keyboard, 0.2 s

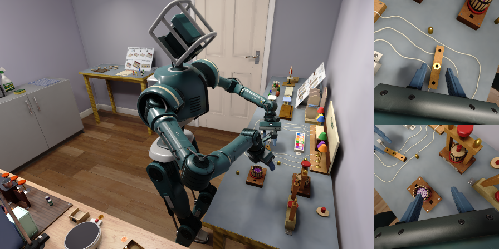R 306 641 786, 45 85 27, 52 0 -85, 63. L 420 724 1061, -8 85 -52, -99 0 17, 42. Base. Camera 777, -3 48 88, 100 6 0

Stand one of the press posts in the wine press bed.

R> d17 r20 s37 q8 x28
